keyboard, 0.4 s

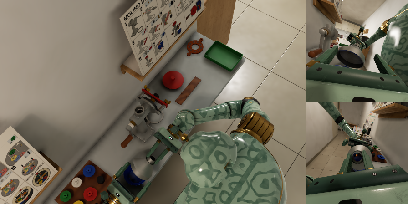R -93 1382 486, -65 13 -75, -72 -43 55, 31. L -155 1397 424, 67 -25 70, 71 -6 -70, 110. Base. Camera 2315, -6 88 47, 100 7 0

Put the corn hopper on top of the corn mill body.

R> x31 L> d1 r14 s13 k8 q4 j5
